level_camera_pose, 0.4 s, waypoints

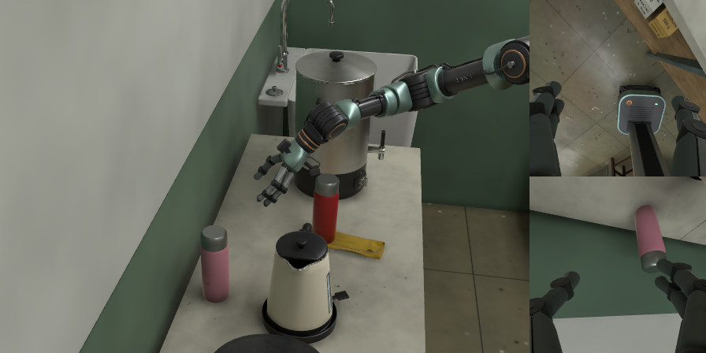R -5 906 1437, -67 73 -10, 15 1 -99, 92, tips 0 -55 145, 12 53 146, -12 54 147. L 472 1035 785, 0 100 0, -57 0 82, 126, tips 0 75 145, 12 -74 147, -12 -74 147. Camera 1161, 0 52 85, 100 0 0
R499726609433573490515501401092t500500500i500500500m500500500 L618759446500600500443500582126t500500500i500500500m500500500

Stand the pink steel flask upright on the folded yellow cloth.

R484744589434567466545500411092
